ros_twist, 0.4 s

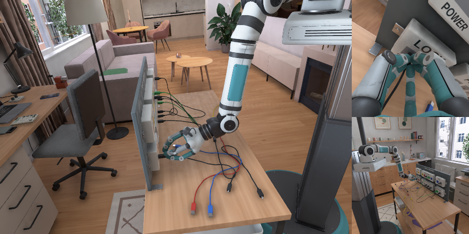R 483 554 902, 76 50 -41, 41 -87 -28, 9, tips 0 -12 146, 10 -3 146, 7 10 145, -8 11 147, -13 -5 147. Base. Camera 107 1088 1410, 45 -75 -48, -88 -47 -9

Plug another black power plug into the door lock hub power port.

twist: {linear: {x: -0.011, y: -0.008, z: 0.011}, angular: {x: 0.00, y: 0.00, z: 0.00}}
gripper: {position: 0.022}
thumb: {thumb_x: 0.000, thumb_y: -0.023, thumb_z: 0.003}
index: {index_x: 0.026, index_y: -0.010, index_z: 0.005}
middle: {middle_x: 0.017, middle_y: 0.023, middle_z: 0.005}
ring: {ring_x: -0.017, ring_y: 0.025, ring_z: 0.007}
little: {little_x: -0.025, little_y: -0.008, little_z: 0.004}
cmd_vel: {linear: {x: 0.000, y: 0.000}, angular: {z: 0.000}}
